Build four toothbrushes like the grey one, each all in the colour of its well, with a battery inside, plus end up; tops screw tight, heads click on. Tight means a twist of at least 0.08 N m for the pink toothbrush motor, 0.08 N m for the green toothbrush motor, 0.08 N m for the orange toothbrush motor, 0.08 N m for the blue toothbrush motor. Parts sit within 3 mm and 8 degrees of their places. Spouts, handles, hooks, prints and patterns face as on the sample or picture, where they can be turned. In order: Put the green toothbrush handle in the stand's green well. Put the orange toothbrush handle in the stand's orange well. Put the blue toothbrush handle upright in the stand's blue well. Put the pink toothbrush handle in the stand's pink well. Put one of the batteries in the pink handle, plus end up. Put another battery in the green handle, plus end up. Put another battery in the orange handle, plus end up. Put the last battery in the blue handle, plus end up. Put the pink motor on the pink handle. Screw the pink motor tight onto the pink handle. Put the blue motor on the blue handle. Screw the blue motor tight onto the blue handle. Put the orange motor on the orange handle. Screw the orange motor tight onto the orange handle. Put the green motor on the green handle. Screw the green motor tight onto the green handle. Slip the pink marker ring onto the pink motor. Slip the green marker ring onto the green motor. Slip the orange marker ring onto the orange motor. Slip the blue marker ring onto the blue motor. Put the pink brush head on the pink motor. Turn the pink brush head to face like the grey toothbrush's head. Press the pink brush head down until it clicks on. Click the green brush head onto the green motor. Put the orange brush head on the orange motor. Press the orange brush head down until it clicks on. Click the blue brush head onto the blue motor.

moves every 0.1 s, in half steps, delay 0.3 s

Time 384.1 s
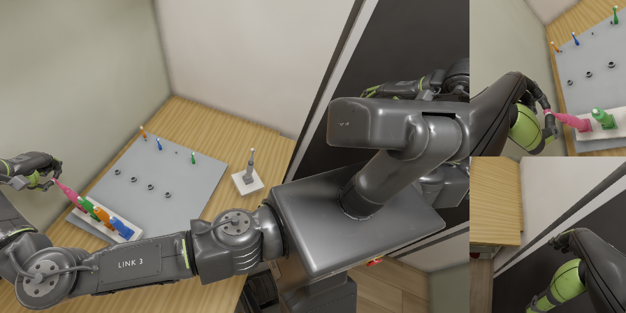C554 R613622383500600500442500582096t515488623i521606624m504606625r487607622l472604602e686604327 L376650335500600501481501402002t519467607i519445609m507455563r490457556l478459551e426615268

L495510503t501484490i505520487
L495508503
hold
hold
hold
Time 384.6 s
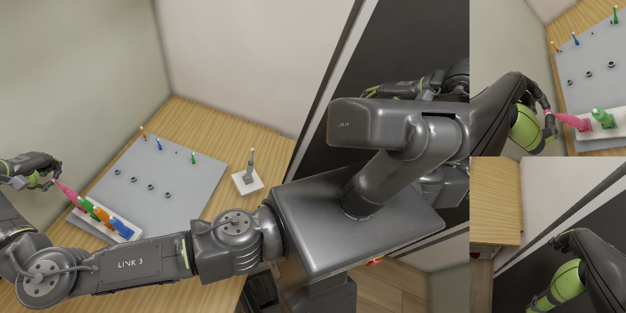C554 R613622383500600500442500582096t515488623i521606624m504606625r487607622l472604602e686604327 L376650335500600500481501402002t519467607i519445609m507455562r490457556l478459551e426615268

L500516500t501482488i505522484
L498524498t501480486i505523482
L496528497i506523482
L496530497
L494528499496500499500
L494522501
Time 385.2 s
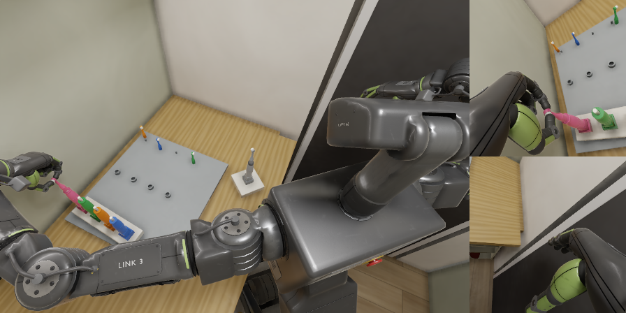C554 R613622383500600500442500582096t515488623i521606624m504606625r487607622l472604602e686604327 L376651334500600501481501402002t519467607i519445608m507455562r490457556l478459551e426615268

hold
hold
L496510501
L495502503
L495500503
hold
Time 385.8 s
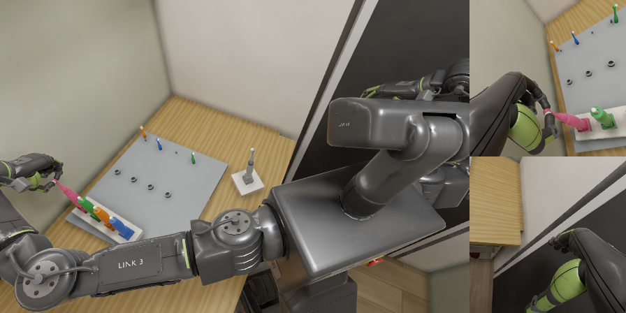C554 R613622383500600500442500582096t515488623i521606624m504606625r487607622l472604602e686604327 L376652334500600501481501402002t519467607i519445609m507455562r490457556l478459551e426615267

hold
hold
L502500502t501489494i503514492
L500498502t500500499i500501500
L500498502t500502500i500498500
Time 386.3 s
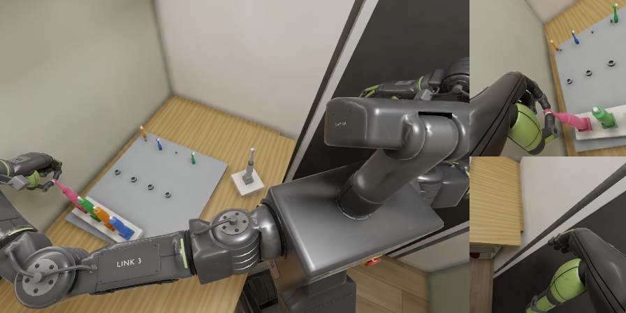C554 R612622383500600500442500582096t515488623i521606624m504606625r487607622l472604602e686604327 L376651335500600500481500402002t519466607i518445609m507455562r490457556l478459551e426615268

Lt500505500i499496500
Lt499510500i498487499m500501503r500501502l500501501
L502494500t499511501i499487498m500501507r500503503l501503503
L508474503500494500500t499503499i499492498m500502507r500502506l501502505
L515458510500488500500t499498499m500501507r500501504l500501503
